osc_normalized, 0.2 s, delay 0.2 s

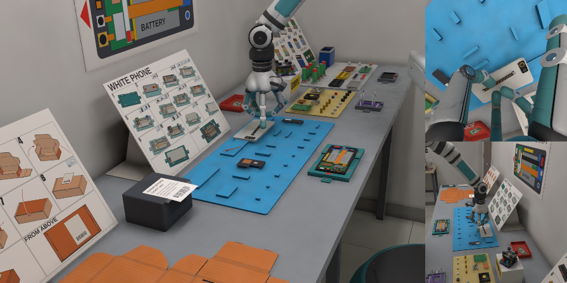R 601 -7 69, -1 1 -100, 97 -25 -1, 15, tips 0 -15 133, 113 -36 129, 9 12 132, -9 12 132, -113 -37 129. Base. Camera 519 1361 576, 16 -90 -39, -99 -15 -6

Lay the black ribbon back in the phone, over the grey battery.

[0.020, -0.011, -0.004, 0.000, 0.000, 0.000, 0.81, 0.000, 0.000, 0.000, 0.000, 0.000, 0.000, 0.000, 0.000, 0.000, 0.000, 0.000, 0.000, 0.000, 0.000, 0.000, 0.000, 0.000, 0.000]
